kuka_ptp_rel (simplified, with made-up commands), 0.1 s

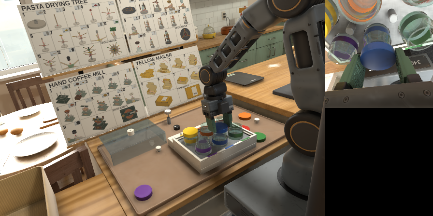R joints -8 7 129 3 53 12, 358 53 130, -17 2 -99, -9 -100 0, 55. Torso joints 506. Base. Camera -220 528 552, 83 -38 -41, -46 -88 -13

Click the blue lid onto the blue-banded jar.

PTP_REL {A1 0.25, A2 -0.18, A3 0.13, A4 0.21, A5 -0.12, A6 -0.31}
GRIP(46.1)
